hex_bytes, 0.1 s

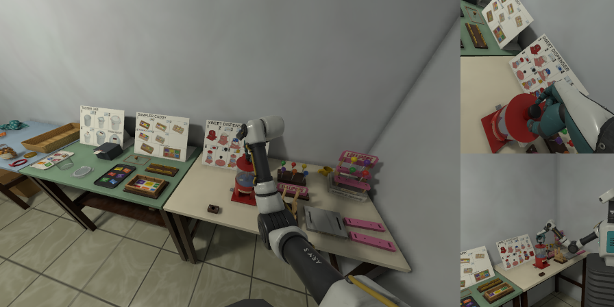R 89 424 562, -1 100 0, -31 -1 95, 23, tips 15 21 124, 15 73 126, 6 43 74, -10 40 65, -22 39 59. Base. Camera 681, 0 59 81, 100 -1 0

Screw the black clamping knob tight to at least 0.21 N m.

8047F380279D6DA5A1C48800800800800800800800800800800800800800800800800800800
